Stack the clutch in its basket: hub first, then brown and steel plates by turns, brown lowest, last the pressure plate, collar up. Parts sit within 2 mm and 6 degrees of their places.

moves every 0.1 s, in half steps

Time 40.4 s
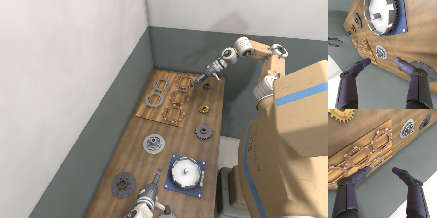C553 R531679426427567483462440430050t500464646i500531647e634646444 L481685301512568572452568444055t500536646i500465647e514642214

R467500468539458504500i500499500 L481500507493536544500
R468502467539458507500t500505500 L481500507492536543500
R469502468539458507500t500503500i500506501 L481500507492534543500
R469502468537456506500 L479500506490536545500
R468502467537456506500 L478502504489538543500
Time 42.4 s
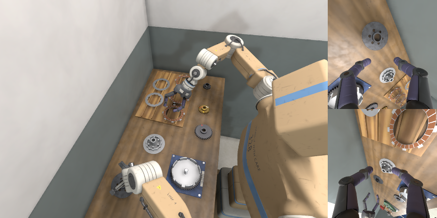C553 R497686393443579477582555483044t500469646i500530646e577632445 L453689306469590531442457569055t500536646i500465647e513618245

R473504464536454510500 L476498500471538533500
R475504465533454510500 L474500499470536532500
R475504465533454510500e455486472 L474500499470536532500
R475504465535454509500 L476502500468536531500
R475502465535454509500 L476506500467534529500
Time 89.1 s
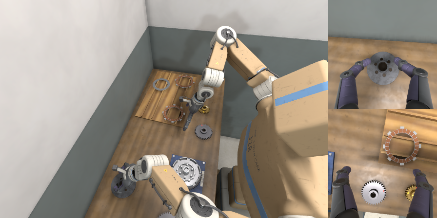C553 R519701388467594505516501599126t500418642i500582643e562614431 L438703306436577508513500599055t500536646i500465647e513628259

R507504604502536501500
R507504604502534501500
R508506607502536501500
R508506607503536500500e549526532
R509504606503534500500e544518522
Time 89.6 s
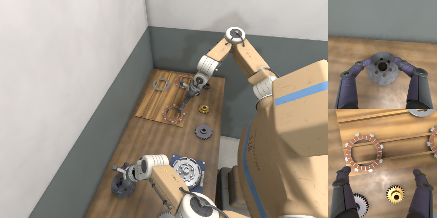C553 R521703420471595516550501587126t500418642i500582643e578622443 L438703306436577508513500599055t500536646i500465647e513628259

R508504607502534501500
R508504607502534501500
R508504607503532500500
R506504606504530501500
R506504606504528501500
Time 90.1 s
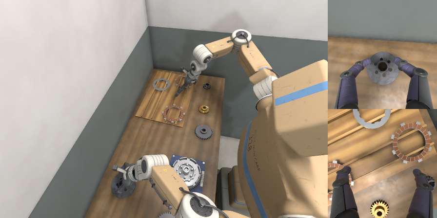C553 R523706449477594524573500568126t500418642i500582643e587628448 L438703306436577508513500599055t500536646i500465647e513628259

R506504606503526503500
R507506599502524501500e497504500
R505506589502520501500e489500498
R502508571504514501500e484502497
R501514554504510501500e483514498
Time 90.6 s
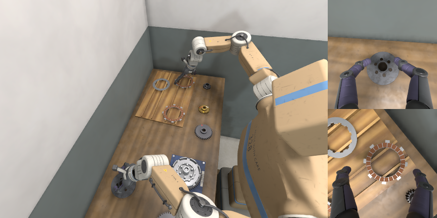C553 R524709475483594528585500552126t500418642i500581643e588630448 L438703306436577508513500599055t500536646i500465647e513628259

R501518530502506501500
R502518510502504501500
R501510498
hold
hold
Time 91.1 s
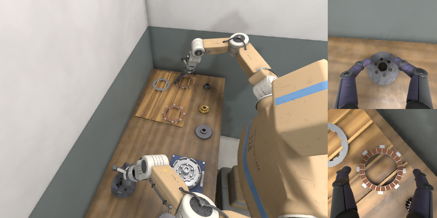C553 R524713479483594530587500549126t500418642i500582643e587632448 L438703306436577508513500599055t500536646i500465647e513628259

hold
hold
hold
R501494496
R501494493
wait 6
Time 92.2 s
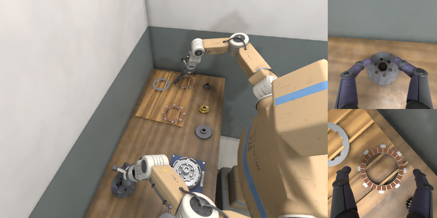C553 R524713478483594530587500549126t500418642i500582643e587632448 L438703306436577508513500599055t500536646i500465647e513628259

R503508497
R504520498
R504524498
R503522497
R503516497
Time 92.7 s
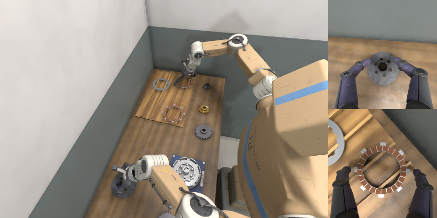C553 R524718478483594530587500549126t500418642i500581643e586634448 L438703306436577508513500599055t500536646i500465647e513628259

R501510498
hold
hold
hold
R503496497t500506503i500494503
hold
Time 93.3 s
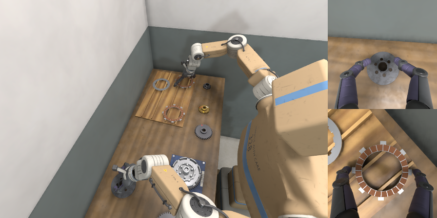C553 R524720478483594530587500550126t500419642i500581643e586635448 L438703306436577508513500599055t500536646i500465647e513628259

Rt500505503i500494503
Rt500501500i500495502
hold
Rt500504501i500491503
Ri500492503
Rt500506503i500491504
Rt500506503
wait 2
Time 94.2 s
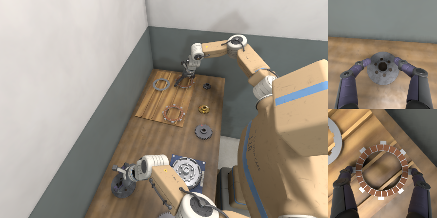C553 R524720478483594530587500550126t500423644i500576645e586635448 L438703306436577508513500599055t500536646i500465647e513628259

R502478494
R502460486500498500500
R500454455500490500500
R497462424500484500500
R497472402500480500500
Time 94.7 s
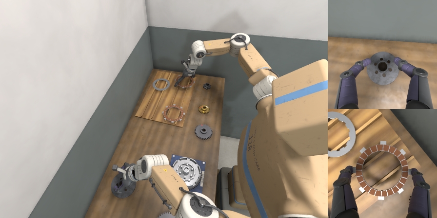C553 R524712470481594529584500555126t500423645i500576646e589633449 L438703306436577508513500599055t500536646i500465647e513628259

R497482394500478500500
R495486390498474499500
R495488390498472499500
R498488387498470499500
R496488388498468499500
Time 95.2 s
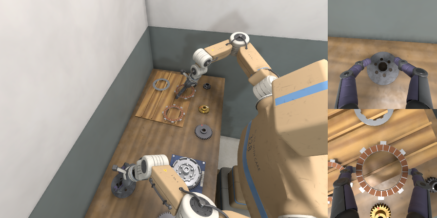C553 R522709442475594524568500573126t500423645i500576646e585631448 L438703306436577508513500599055t500536646i500465647e513628259

R496488385498468499500e452472479
R495488387498466499500e450462475
R495486390498466499500
R496486388498464499500
R498488390498464499500
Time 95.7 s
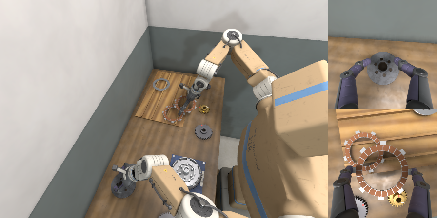C553 R520706413469594515543499590126t500423645i500576646e572623441 L438703306436577508513500599055t500536646i500465647e513628259

R496488388497464500500
R495488387497464500500e437474448
R496488388500464500500
R495486390500464500500
R495488390498464499500
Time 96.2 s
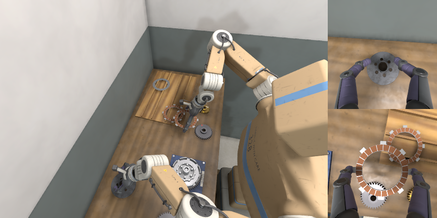C553 R519704387466594506515499599126t500423645i500576646e555616426 L438703306436577508513500599055t500536646i500465647e513628259

R495488390497464500500
R496488388497464500500e455484427
R497486391500466500500e458486424
R495486390500468500500t500507503i500492503e461492423
R497490391499470502500e466498426
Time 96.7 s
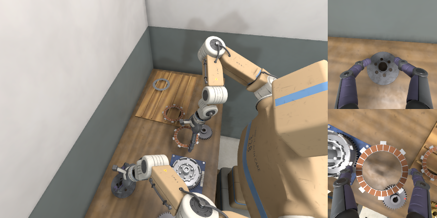C553 R517701355467594494480499598126t500423645i500576646e543612406 L438703306436577508513500599055t500536646i500465647e513628259

R495490390499470502500
R495490390497472500500
R495490393498474499500
R497494400499476502500
R498502411499480502500
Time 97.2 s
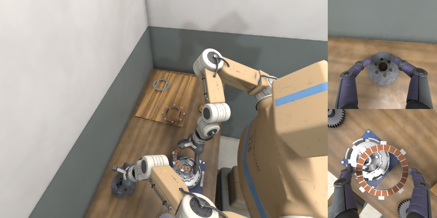C553 R516700327469594486457499590126t500423645i500576646e537612385 L438703306436577508513500599055t500536646i500465647e513628259

R498514432499486502500
R499526459499490502500
R500528482
R502524494
R503514500
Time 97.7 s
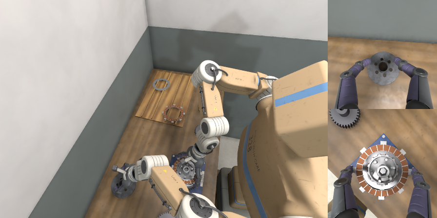C553 R515706316470594483450500586126t500423645i500576646e535617376 L438704306436577508513500599055t500536646i500465647e513628259

hold
hold
hold
hold
R503498503
R502498504
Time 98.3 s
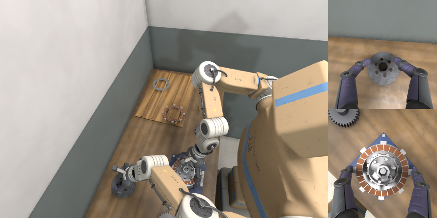C553 R515707316470594483450500587126t500423645i500576646e534618376 L438703306436577508513500599055t500536646i500465647e513628259

hold
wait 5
R503500500
R504502501500498500500
R504506501
R503508500
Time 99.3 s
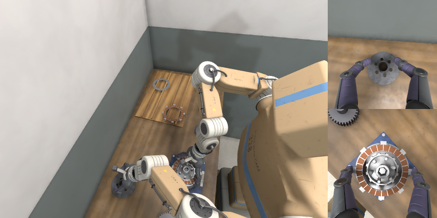C553 R515708317470594483449500586126t500423645i500576646e534619376 L438703306436577508513500599055t500536646i500465647e513628259

R503508500
R503506500
R503506500
R503506500
R503508500
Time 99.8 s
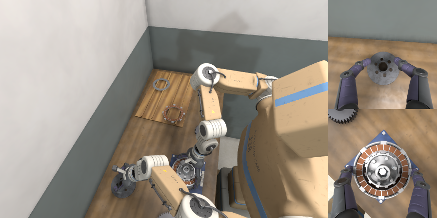C553 R515710317470594483449500586126t500423645i500577645e534620376 L438703306436577508513500599055t500536646i500465647e513628259

R503508500
R502506501
R502504501
R502502501
hold
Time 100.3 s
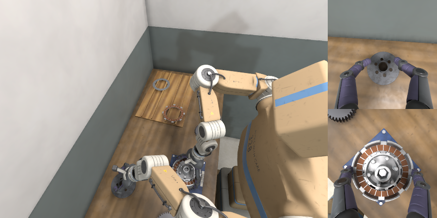C553 R515713317470594482449500586126t500423645i500577645e533622376 L438703306436577508513500599055t500536646i500465647e513628259

hold
Rt500504502i500493503
Rt500501501i500498501
R503498500t500499499i500501499
Rt500497498i500503498
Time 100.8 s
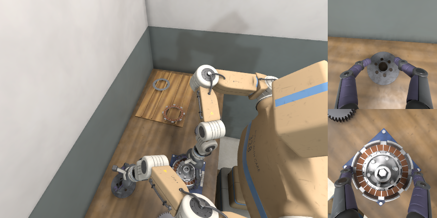C553 R515713317470594482449500586126t500422645i500577645e533622376 L438703306436577508513500599055t500536646i500465647e513628259

Rt500496497i500505497
Rt500495497i500505497
Rt500497498i500503498
Rt500499499i500500499
Ri500499500
hold
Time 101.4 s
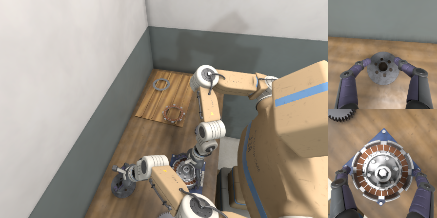C553 R515713317470594483449500586126t500417641i500581642e533622376 L438703306436577508513500599055t500536646i500465647e513628259

R502494501t500501501
R502476501
R503454503
R500434516500504500500
R497428534500508500500
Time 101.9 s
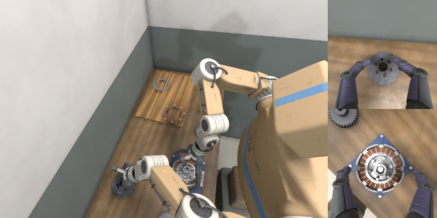C553 R514702319470594483451500587126t500418642i500581642e535616378 L438703305436577509513500599055t500536646i500465647e513628259

R490444566500512500500
R484470592500514500500
R479490606499514502500
R481500611499516502500
R482504606500518503500
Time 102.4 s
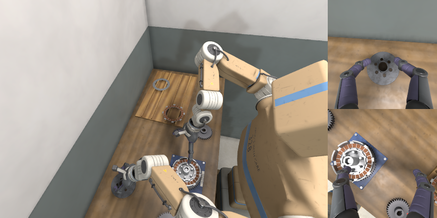C553 R510697341467593485461501592126t500418642i500581642e540613400 L438704306436577508513500599055t500536646i500465647e513628259

R482506606502520501500
R481506605502520501500
R479504606500520503500
R481504608500520503500
R482506606502522501500
